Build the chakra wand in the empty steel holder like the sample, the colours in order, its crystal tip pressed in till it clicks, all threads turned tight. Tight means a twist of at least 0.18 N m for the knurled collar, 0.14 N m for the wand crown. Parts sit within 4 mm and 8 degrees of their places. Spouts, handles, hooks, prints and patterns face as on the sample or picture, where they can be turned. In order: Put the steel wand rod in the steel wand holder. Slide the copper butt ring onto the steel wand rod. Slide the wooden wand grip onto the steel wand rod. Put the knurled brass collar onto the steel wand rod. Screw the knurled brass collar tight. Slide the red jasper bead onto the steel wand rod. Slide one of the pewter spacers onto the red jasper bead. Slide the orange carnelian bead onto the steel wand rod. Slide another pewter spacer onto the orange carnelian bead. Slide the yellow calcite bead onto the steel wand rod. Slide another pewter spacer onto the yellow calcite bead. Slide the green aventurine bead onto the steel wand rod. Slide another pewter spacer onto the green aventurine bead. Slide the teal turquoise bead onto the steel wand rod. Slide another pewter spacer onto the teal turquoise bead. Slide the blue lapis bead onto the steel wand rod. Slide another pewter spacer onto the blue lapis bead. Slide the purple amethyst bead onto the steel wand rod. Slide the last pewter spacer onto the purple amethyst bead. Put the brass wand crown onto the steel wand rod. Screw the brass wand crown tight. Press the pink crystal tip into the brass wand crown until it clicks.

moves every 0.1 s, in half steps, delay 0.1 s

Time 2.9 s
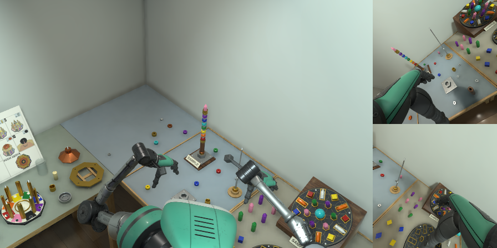C540 R574797502500600501574499567096t515488623i521606624m504606625r487607622l472604602e601769415 L488818538500600501427501432096t515512623i521394624m504394625r487393622l472396602e419835504

hold
E510499
E535496
E565493
E585491
E584491
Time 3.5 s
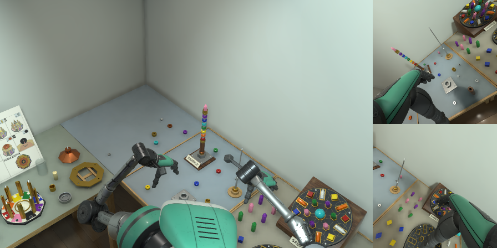C540 R574797502500600501574499567096t515488623i521606624m504606625r487607622l472604602e601769415 L488818538500600501427501432096t515512623i521394624m504394625r487393622l472396602e419835504

E561494
hold
hold
hold
hold
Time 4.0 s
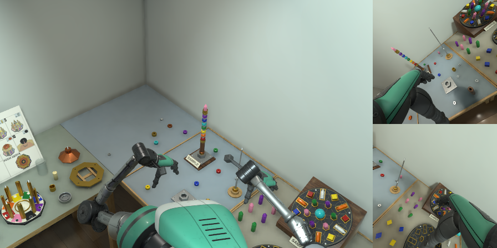C540 R574797502500600501574499567096t515488623i521606624m504606625r487607622l472604602e601769415 L488818538500600501427501432096t515512623i521394624m504394625r487393622l472396602e419835504

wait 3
B500503500
B500509500
B500516500
B499524500
B499531500
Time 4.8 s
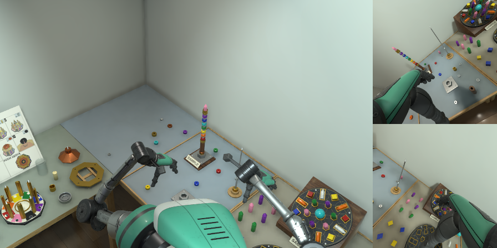C540 R572797504500600501574499567096t515488623i521606624m504606625r487607622l472604602e598769417 L487818540500600501427501432096t515512623i521394624m504394625r487393622l472396602e417835507

B499538500
B500543500
B499548500
B499552500
B499556500
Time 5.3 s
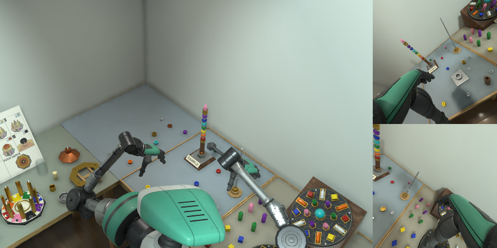C540 R556797521500600501574499567096t515488623i521606624m504606625r487607622l472604602e581769436 L471818557500600501427501432096t515512623i521394624m504394625r487393622l472396602e399835525

B499558500
B499560500
R500500500 L500500500 B499561500
B499560500
B499558500
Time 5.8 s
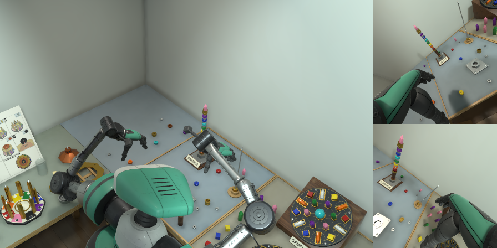C540 R535797544500600501574499567096t515488623i521606624m504606625r487607622l472604602e559769459 L449818579500600501427501432096t515512623i521394624m504394625r487393622l472396602e378835548

B499556500
B499553500
B499549500
B499544500
B500538500
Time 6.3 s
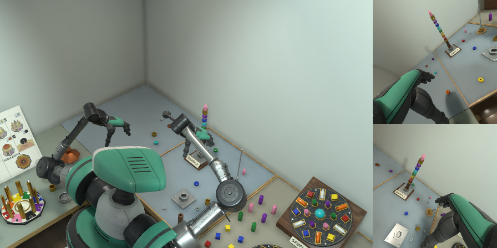C540 R515797564500600500574499567096t515488623i521606624m504606625r487607622l472604602e541769478 L430818600500600501427501432096t515512623i521394624m504394625r487393622l472396602e359835567

B500531500
B500524500
B499517500
B500510500
hold
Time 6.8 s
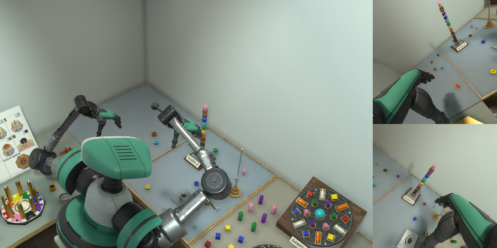C540 R506797574500600500574499567096t515488623i521606624m504606625r487607622l472604602e533769486 L421819609500600500427501432096t515512623i521394624m504394625r487393622l472396602e352835575

hold
hold
hold
hold
hold
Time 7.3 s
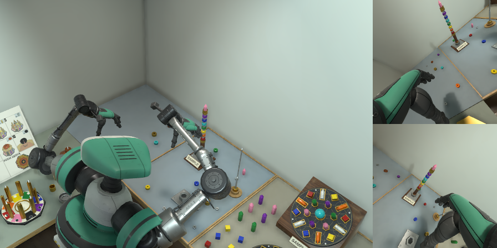C540 R506797574500600501574499567096t515488623i521606624m504606625r487607622l472604602e533769487 L421818610500600501427501432096t515512623i521394624m504394625r487393622l472396602e351835576

R502512501e504516506 L502512501e513520507
R504532501499500502500e510540512 L504530501499500502500e526548516
R505552504e517560517 L503546503e537570522
R505554504e517564517 L503552503e537576522
R502546501e517560517 L500548500e529570519
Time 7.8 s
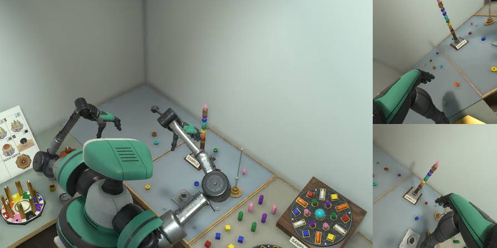C540 R507805575499600500574501567096t515488623i521606624m504606625r487607622l472604602e536780489 L421826610499600500427500432096t515512623i521394624m504394625r487393622l472396602e358848579

R497532497e513554517 L497536497e517552519
R497498501500500500500e499500502 L496498499
Re505512504 L493504502500500500500
hold
hold
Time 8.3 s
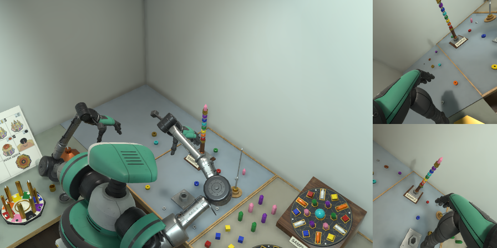C540 R507809575499600500574501567096t515488623i521606624m504606625r487607622l472604602e537782490 L421829610499600501427500432096t515512623i521394624m504394625r487393622l472396602e359851580

hold
hold
hold
R499500502 L500500500
R498488499e498494499 L498490499e508498503
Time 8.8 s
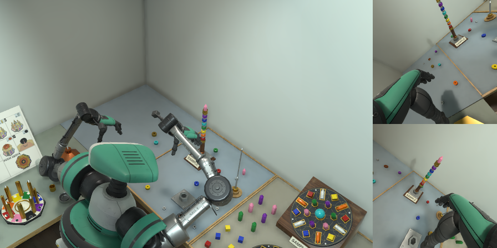C540 R507809575499600500574501567096t515488623i521606624m504606625r487607622l472604602e537782490 L421829610499600501427500432096t515512623i521394624m504394625r487393622l472396602e359851580

R496472499501500498500e493478495 L496474499501500498500e511486504
R496462499e490464492 L496464499e507472498
R499472497500500500500e492468493 L499470497e502470494
R502488501e497484497 L502486501499500502500e500482494
R505504504499500502500
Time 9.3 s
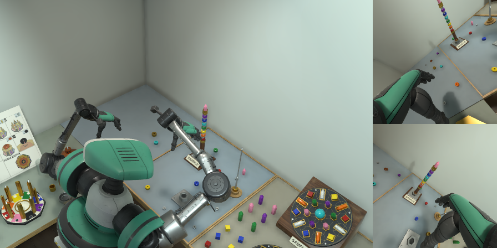C540 R506802574500600500574500567096t515488623i521606624m504606625r487607622l472604602e535776489 L421823610499600501427500432096t515512623i521394624m504394625r487393622l472396602e360845580

hold
hold
R499496497
hold
L503498499
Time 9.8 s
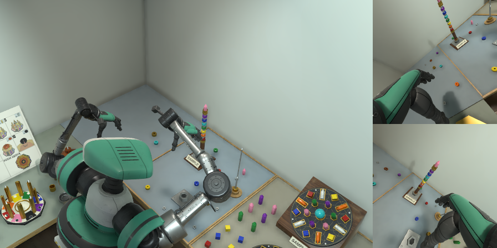C540 R507802575499600500574500567096t515488623i521606624m504606625r487607622l472604602e535776489 L421823610499600500427500432096t515512623i521394624m504394625r487393622l472396602e360845580

L508498501500502500500
L514498503499506497500
L522496504498508495500e511500510
L530496504498512495500e517498517
L538492505498514495500e520492522
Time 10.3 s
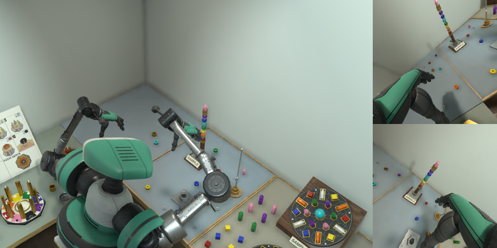C540 R507802575499600500574500567096t515488623i521606624m504606625r487607622l472604602e535776489 L425822611501600499424500435096t515512623i521394624m504394625r487393622l472396602e361845581

L546492508496516494500e518488526
L553490506496518494500e522484529
L557490506494520494500e523482530
L561488507494520494500e525478530
L564490506494520494500e525476530
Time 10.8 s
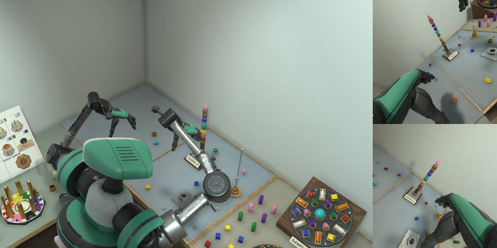C540 R507802575499600500574500567096t515488623i521606624m504606625r487607622l472604602e535776489 L438820612505600494414501449096t515512623i521394624m504394625r487393622l472396602e366841588

L566492506493520495500e523472530
L565492508493518495500e523468530
L562492510495516496500e522468527
L559496513494512498500e518464526
L555498518492508497500e515460522
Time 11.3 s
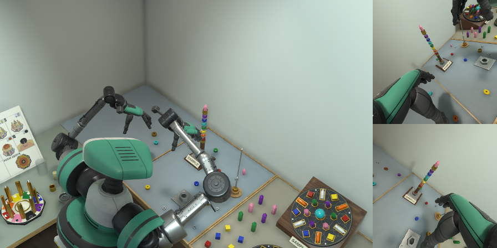C540 R507803575499600500574500567096t515488623i521606624m504606625r487607622l472604602e535776489 L456818615505599487407500464096t515512623i521394624m504394625r487393622l472396602e373830598

L549502524492506497500e510458519
L542504530492502499500e505456515
L534506536494498500500e502456511
L525508543494492498500e497458508
L516512550494490498500e490460503
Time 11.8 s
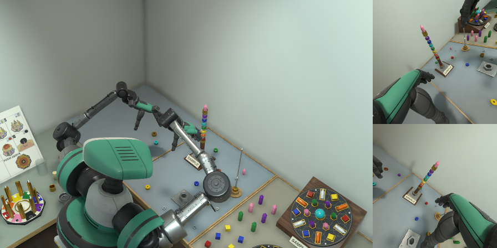C540 R507803575499600500574500567096t515488623i521606624m504606625r487607622l472604602e535776489 L466820623505598480407498464096t515512623i521394624m504394625r487393622l472396602e375819602

L505512557494486498500e485462499
L495512562494484498500e487460500
L485512565497482497500e484466497
L481512565497480497500e483472494
L475512563497480497500e480478491
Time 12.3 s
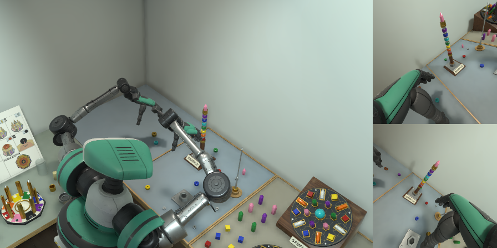C540 R507802575499600500574500567096t515488623i521606624m504606625r487607622l472604602e535776489 L465823639510597477413497452096t515512623i521394624m504394625r487393622l472396602e372810601

L470514561497480497500e482480491
L467514558498480495500e482484491
L467510552499482496500e484488492
L467512545499484497500e486492493
L471508539499486497500e487492493
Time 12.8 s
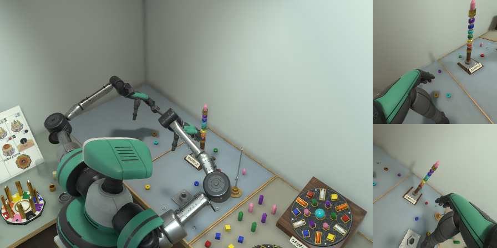C540 R507803575499600500574501567096t515488623i521606624m504606625r487607622l472604602e535776489 L456826654517596476422499438096t515512623i521394624m504394625r487393622l472396602e368806599

L474506531499488497500
L479506522501492498500
L486506514501494498500
L493502508
hold
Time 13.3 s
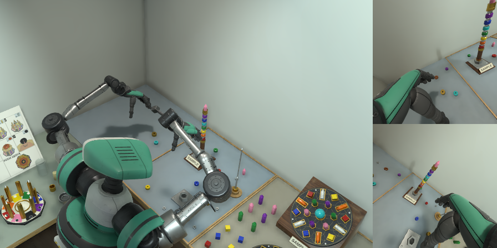C540 R507803575499600500574501567096t515488623i521606624m504606625r487607622l472604602e535776489 L452828659521595477426500432096t515512623i521394624m504394625r487393622l472396602e366806598

hold
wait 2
R496502501501500503500
R489506502501500509500
R478512503502498518500e504508499
R466518505503498527500e506506494
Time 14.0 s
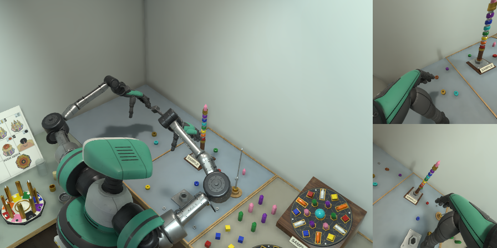C540 R505803575495600501574503567096t515488623i521606624m504606625r487607622l472604602e535777489 L452828659521595477426500432096t515512623i521394624m504394625r487393622l472396602e366806598

R456520505504498536500e509510493
R445520506505500546500e512514491
R435518504504502554500e512514491
R425510503503506563500e512516490
R417500500502510573500e517518487
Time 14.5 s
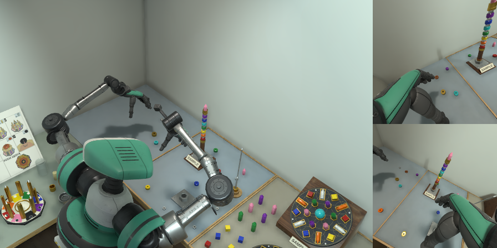C540 R490808577458591504567528568096t515488623i521606624m504606625r487607622l472604602e538780487 L452828659521595478426500432096t515512623i521394624m504394625r487393622l472396602e366806598

R413488499500514583500e518524485
R417470500497518592500e519526483
R423452502490524598500e520528480
R439432506483530607500e517526481
R457420512477536613500e517530481
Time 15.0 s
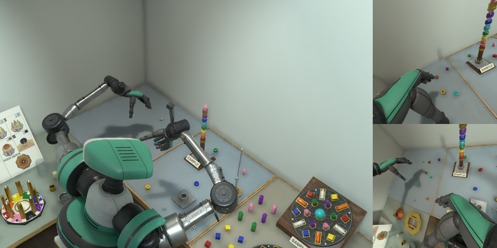C540 R466799578407534514536574557096t515488623i521606624m504606625r487607622l472604602e542786483 L452828659521595477426500432096t515512623i521394624m504394625r487393622l472396602e366806598

R486410521471540617500e519534477
R517408529463544621500e520538475
R549410536456544624500e518536474
R574412537450544629500e516532474
R593418531445540631500e515528471
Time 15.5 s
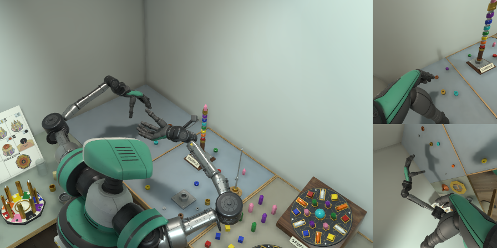C540 R470773586432449553459586530096t515488623i521606624m504606625r487607622l472604602e547794477 L452828659521595477426500432096t515512623i521394624m504394625r487393622l472396602e366806598

R605434522442534632500e513524471
R613454517440530632500
R613478511438526631500
R604502501440520632500
R591522490442518628500
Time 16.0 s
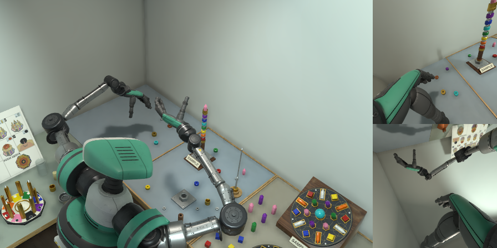C540 R501761593518461590403508523096t515488623i521606624m504606625r487607622l472604602e550799469 L452828659521595477426500432096t515512623i521394624m504394625r487393622l472396602e366806598

R576540483444516622500
R558552474443514618500
R539562467445514612500
R523566459446514604500
R514572456447516596500
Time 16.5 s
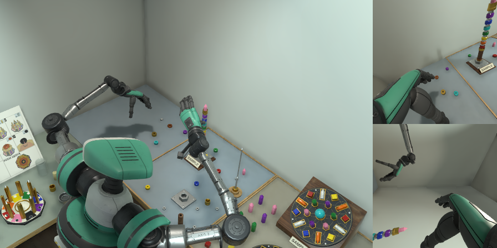C540 R517777586530541586444435551096t515488623i521606624m504606625r487607622l472604602e551802461 L452828659521595477426500432096t515512623i521394624m504394625r487393622l472396602e366806598

R515584452444520586500
R521606446439524576500
R530622439437528564500
R530624434438528554500
R524610434443524546500
